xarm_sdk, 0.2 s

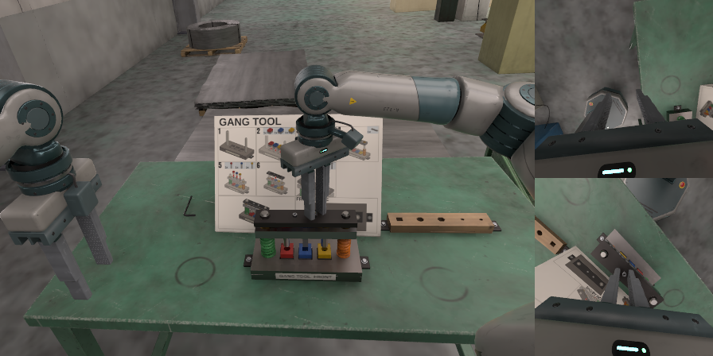R 601 -25 1014, 0 0 -100, -29 96 0, 19. L 486 379 1087, 0 1 -100, 94 -35 0, 57. Base. Camera 45 193 1485, 82 -18 -54, -26 -96 -7
right.set_servo_cartesian([601.1, -25.5, 1014.2, -180.0, -0.1, -163.2])
right.set_gripper_position(124)
left.set_servo_cartesian([485.8, 379.0, 1087.3, -179.7, -0.4, 69.8])
left.set_gripper_position(378)
base.move(0.0, 0.0, 0.0)

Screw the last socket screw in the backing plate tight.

right.set_servo_cartesian([601.3, -25.5, 1013.2, -179.9, -0.2, -152.6])
right.set_gripper_position(0)
left.set_servo_cartesian([485.9, 378.8, 1087.3, -179.8, -0.4, 69.8])
base.move(0.1, -0.1, 0.0)
